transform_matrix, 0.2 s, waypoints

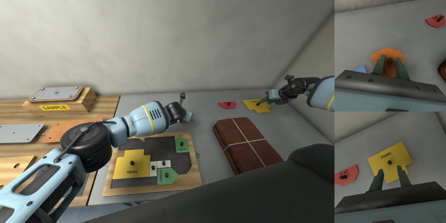R 527 -708 69, 45 -16 -88, -33 -94 0, 38. L 583 -232 27, 47 -51 -72, -73 -68 0, 30. Base. Head -14 48. Camera 176 -19 542, 65 -16 -74, -24 -97 0
right matrix: 0.826 -0.334 0.454 0.527 -0.291 -0.943 -0.164 -0.708 0.483 0.003 -0.876 0.069; gripper: 0.038
left matrix: 0.488 -0.733 0.474 0.583 -0.524 -0.681 -0.513 -0.232 0.698 0.002 -0.716 0.027; gripper: 0.030
base: 0.000 0.000 0.000
head: -0.243 0.837

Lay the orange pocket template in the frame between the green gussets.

right matrix: 0.826 -0.334 0.454 0.527 -0.291 -0.943 -0.164 -0.708 0.482 0.003 -0.876 0.069
left matrix: 0.488 -0.732 0.475 0.583 -0.523 -0.681 -0.512 -0.232 0.698 0.002 -0.716 0.027; gripper: 0.001
head: -0.242 0.836
